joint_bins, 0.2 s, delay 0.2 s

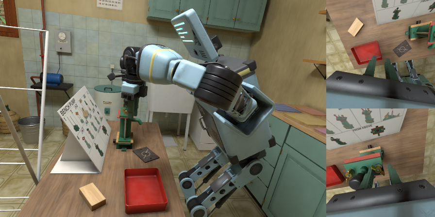R joints 137 20 -96 90 -74 90 -111, 522 -64 216, 0 0 -100, 0 -100 0, 38. L joints 150 46 -103 102 112 -94 30, 495 238 272, 0 -1 -100, -41 -91 1, 25. Torso joints 357. Base. Camera 512 928 537, -18 -93 -32, -98 15 11

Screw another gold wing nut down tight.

128 134 128 130 127 129 124 88 128 128 128 128 128 128 128 57 128 128 128 128
